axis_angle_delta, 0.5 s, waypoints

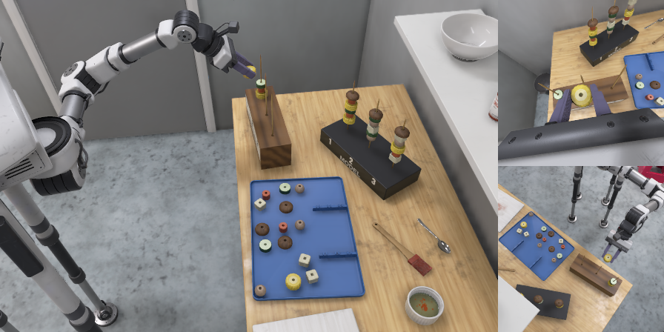R 816 84 272, 65 -28 -71, -40 -92 0, 35. Base. Camera 277 -837 1044, 33 58 -74, 84 -54 -5

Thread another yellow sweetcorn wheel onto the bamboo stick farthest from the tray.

position: 2.2 5.0 2.4; rotation: 0.37 -0.58 0.73 0.2; gripper: 3.1
base: 0.0 0.0 0.0
